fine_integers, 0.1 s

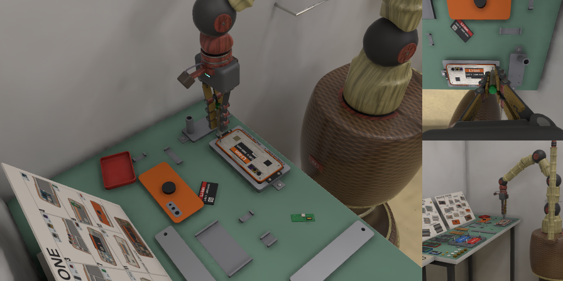R 508 -59 942, -2 1 -100, 17 -99 -1, 10. Base. Camera 843 512 1567, -33 -61 -72, -86 51 -4
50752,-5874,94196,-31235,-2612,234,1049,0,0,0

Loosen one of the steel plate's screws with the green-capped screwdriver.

50731,-6009,93950,-30120,-8796,269,3,10,-18,-2
